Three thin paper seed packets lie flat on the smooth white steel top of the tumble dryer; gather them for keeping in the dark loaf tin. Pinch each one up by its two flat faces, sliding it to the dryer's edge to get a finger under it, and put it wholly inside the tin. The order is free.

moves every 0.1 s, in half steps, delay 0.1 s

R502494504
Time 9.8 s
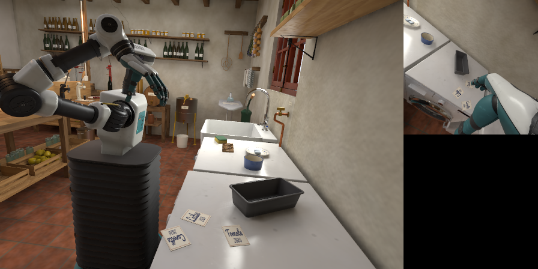C516 R457524426500600500600500490096t515488623i521606624m504606625r487607622l472604602e372524407

R500490504e506504493
R500480504e504492494
R498464505e499474494
R498450505499500498500e495454498
R498438505e478426519
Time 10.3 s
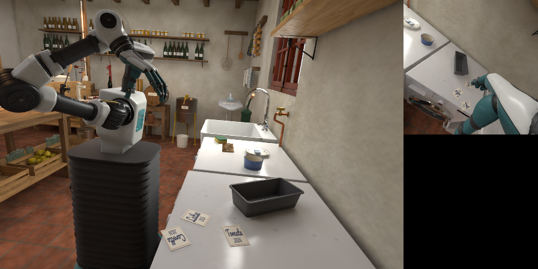C516 R457519426501600500600499490096t515488623i521606624m504606625r487607622l472604602e370518408

R501438506e477422521
R502444505e488436507
R504450505e500454491
R505452502e500456491
R503452503e498452496
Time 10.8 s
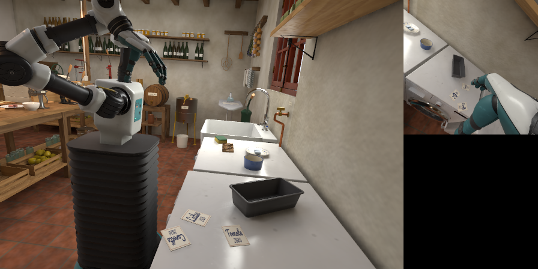C516 R457507427501600500600499491096t515488623i521606624m504606625r487607622l472604602e366503412

R504454505e501456493
R504454505e504460489
R504452505e501454493
R504454505e502458490
R504454505e501456493
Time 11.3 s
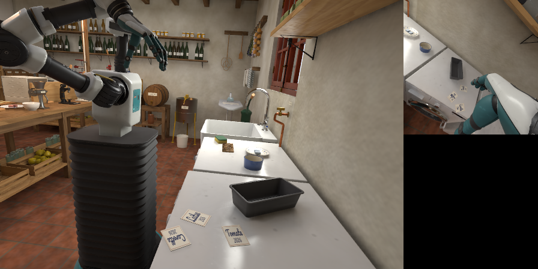C516 R457497426501600500600499491096t515488623i521606624m504606625r487607622l472604602e364490413

R506456504e506460489
R505458502501500502500e509466485
R506468504e523490464
R506480504e523506464
hold
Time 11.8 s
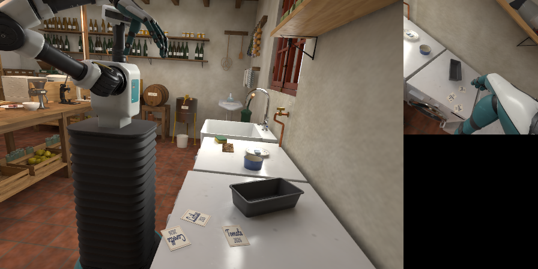C516 R457488427500600500600500491096t515488623i521606624m504606625r487607622l472604602e365479412

hold
hold
hold
hold
Rt502501500i500501500
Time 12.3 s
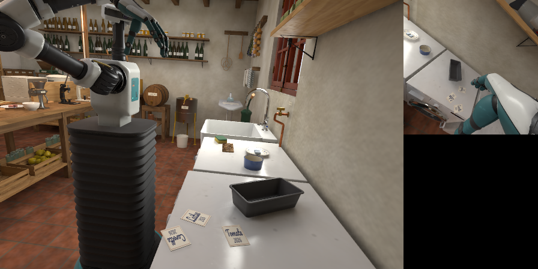C516 R457488427500600500600500491096t515488623i521606624m504606625r487607622l472604602e366480410

Rt524515503i501509496m500505499r500501500
Rt552545494i502520490m500517497r499510496l499503498
Rt558574475i505535475m500530490r498521491l496505496
Rt530589456i505532474m500537481r496525486l491512490
R504496505t494575457i504519483m500529481r496526482l489518483
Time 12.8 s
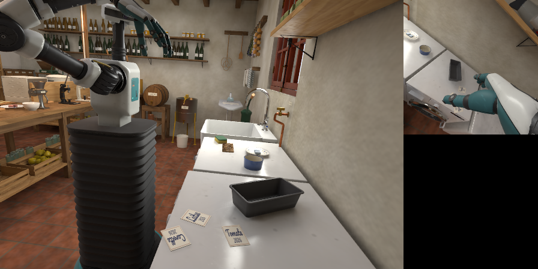C516 R457488427500600500600500491074t575541611i524630610m504630620r486622616l470606601e366480410

Rm501515488
Rt483520488i501503496m501506494r499511490l496509490
Rt491508495i500503496m500503497l498503496
R507506501498500505500t494504499m500502498l499502497
R517538495495496518500
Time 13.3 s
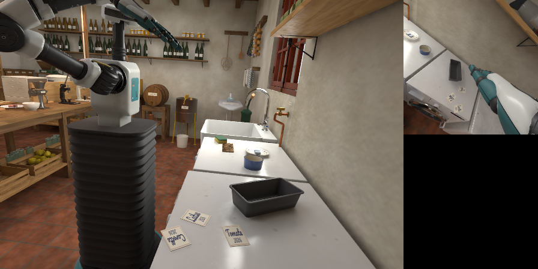C516 R457488426499600500600501491029t558603574i527641600m504653602r483644598l461620588e366480409

R528574490492492532500
R534600487493490540500
R535604485492492541500
R533600486494492536500
R530590489493492529500e587584460
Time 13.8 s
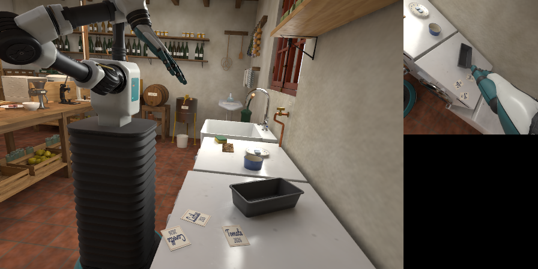C516 R462509422473596494596526496028t555604575i526641600m504653602r483645598l461621588e381487400

R528574494495494519500e580590467
R526560495495496513500e557568481
R526558495496498511500e529526492
R528562494498500510500e528528494
R531564495500502509500e514516498
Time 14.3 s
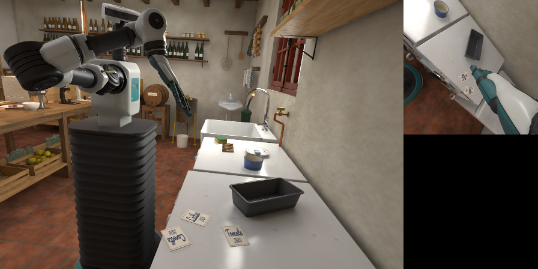C516 R468529419458590490591542498028t555604575i526641600m504653602r483645598l461621588e398504394

R531564497501502506500e520536496
R531562495500502504500e521546497
R528556499501504502500e523564498
R526552500502506499500e522558499
R529560501501508497500e513558501
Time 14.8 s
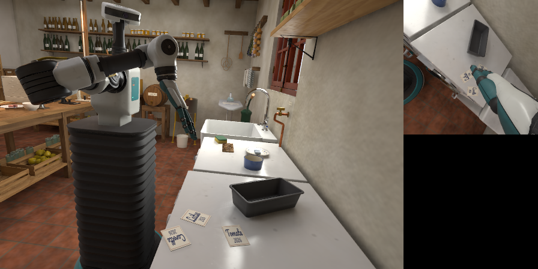C516 R474544418455589492589545495028t555604575i526641600m504653602r483645598l461621588e403515394

R530572500503510497500e517578510
R534580498502512495500
R534584498504514494500
R528572499501514493500
R522562501501512493500
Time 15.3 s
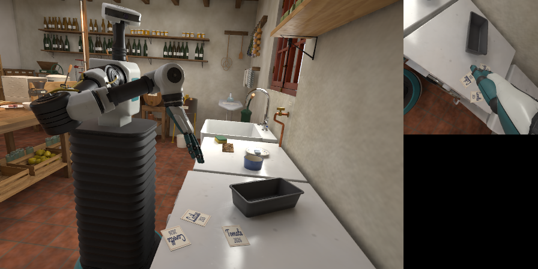C516 R481563417458591500590542487028t555604575i526641600m504653602r483645598l461621588e407536397

R524568500500516489500
R528580499500520485500
R527584497499522483500
R524576496497520484500
R521566497495518485500
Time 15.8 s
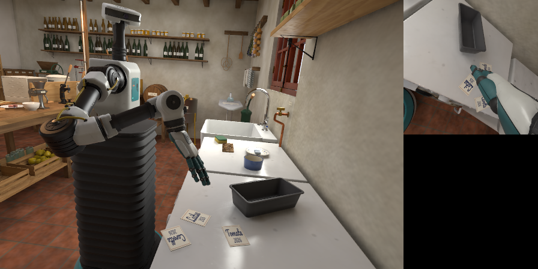C516 R487580417467594505591533475028t555604575i526641600m504653602r483645598l461621588e406550402

R519558498495516483500
R520562496492518477500
R520566491488522473500
R516556493486520473500
R515542494487516475500
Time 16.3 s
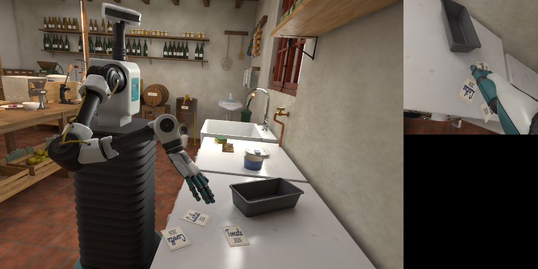C516 R493598414488599503589513457028t555604575i526641600m504653602r483645598l461621588e400571418

R516538491485512476500
R518548490485510476500
R519554489488508481500
R518552492492504491500
R513532494
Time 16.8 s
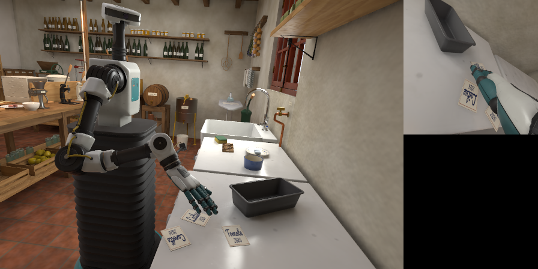C516 R498610411504600494586494450028t555604575i526641600m504653602r483645598l461621588e396582431

R506512499497500499500
hold
hold
hold
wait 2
R502494504
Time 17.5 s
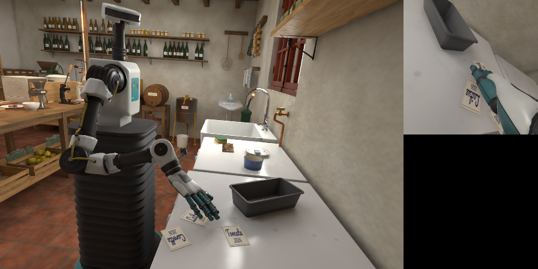C516 R498612411504600493586493450028t555604575i526641600m504653602r483645598l461621588e397583433

hold
hold
hold
R499510503
R497524503
R497536503
